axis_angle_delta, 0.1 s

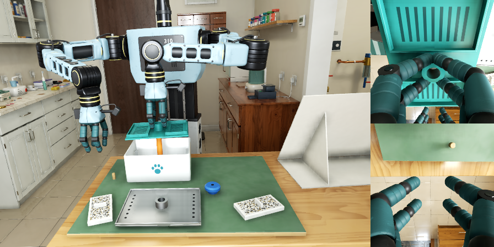R 480 -120 114, 0 -1 -100, 98 22 0, 32, tips 18 -24 131, 19 25 131, -19 23 131, -19 -24 131. L 426 79 179, 0 0 -100, 97 23 0, 0, tips 19 7 129, 19 -6 129, -19 -10 130, -19 13 130. Base. Camera 1170 359 416, -93 -24 -29, -24 97 -4

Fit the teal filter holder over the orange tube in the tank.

right position: 0.0 0.0 0.0; gripper: 3.2; index: 0.0 0.0 0.0; middle: 0.0 0.0 0.0; ring: 0.0 0.0 0.0
left position: 0.0 -0.3 -1.0; rotation: -0.22 -0.25 -0.94 1.3; thumb: -0.1 -0.8 -0.4; index: 0.0 1.3 -0.7; middle: 0.0 1.6 -0.8; ring: 0.0 -1.7 -0.8
base: 0.0 0.0 0.0
